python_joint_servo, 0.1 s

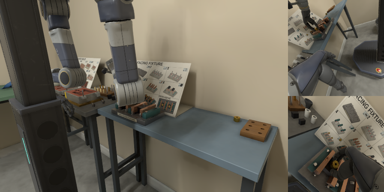R joints -12 6 -49 93 -24 -73 51, 350 74 900, -1 -1 -100, 98 20 -1, 29, tips 15 24 124, 24 67 125, 7 69 126, -10 43 56, -22 42 51. L joints 78 -13 30 93 24 -115 -151, 52 321 837, 0 0 -100, -70 71 0, 96, tips 15 12 123, 21 -106 124, 4 -106 125, -13 -107 122, -28 -104 102. Torso joints 735. Base. Camera -251 -640 1203, 68 67 -30, 69 -72 -4
right.servo_j([-0.203, 0.101, -0.847, 1.617, -0.411, -1.271, 0.897])
right.gripper.move(0.029)
right.move_thumb(0.015, 0.024, 0.124)
right.move_index(0.024, 0.067, 0.125)
right.move_middle(0.007, 0.069, 0.126)
right.move_ring(-0.010, 0.043, 0.056)
right.move_little(-0.022, 0.042, 0.051)
left.servo_j([1.362, -0.222, 0.516, 1.622, 0.413, -2.006, -2.632])
left.gripper.move(0.096)
left.move_thumb(0.015, 0.012, 0.123)
left.move_index(0.021, -0.106, 0.124)
left.move_middle(0.004, -0.106, 0.125)
left.move_ring(-0.013, -0.107, 0.122)
left.move_little(-0.028, -0.104, 0.102)
torso.move(0.735)
base.move(0.000, 0.000, 0.000)

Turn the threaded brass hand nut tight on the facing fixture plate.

right.servo_j([-0.080, 0.018, -0.782, 1.671, -0.184, -1.072, 0.332])
right.gripper.move(0.030)
right.move_index(0.024, 0.069, 0.125)
right.move_middle(0.007, 0.069, 0.125)
right.move_ring(-0.010, 0.042, 0.058)
right.move_little(-0.021, 0.042, 0.052)
